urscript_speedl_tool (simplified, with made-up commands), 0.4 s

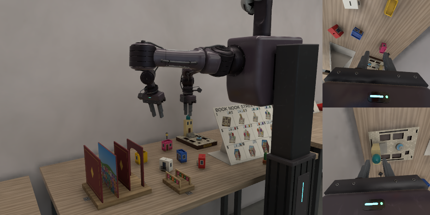R 162 359 1645, 0 100 0, 52 0 -85, 34. L -24 288 1305, 19 95 24, -79 0 62, 38. Base. Camera 532, 0 19 98, 100 2 0

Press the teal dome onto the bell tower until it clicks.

right: speedl(in_tool([0.001, 0.002, -0.024, 0.00, 0.00, 0.00]), a=5)
right: rq_move(176)
left: speedl(in_tool([0.000, -0.001, 0.000, 0.00, 0.00, 0.00]), a=5)
left: rq_move(168)
set_base([0.000, 0.000, 0.000])
